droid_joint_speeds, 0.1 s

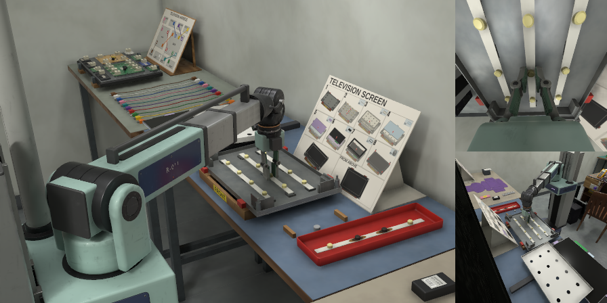R joints -34 87 120 120 0 -87 -56, 631 388 857, -1 0 -100, 100 -1 -1, 15. Torso joints 631. Base. Camera -118 -1017 1632, 37 84 -40, 90 -43 -6

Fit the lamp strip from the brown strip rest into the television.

[0.00, -0.03, -0.001, -0.001, 0.00, 0.03, 0.00, 1.00, 0.000, 0.000, 0.000, 0.00]
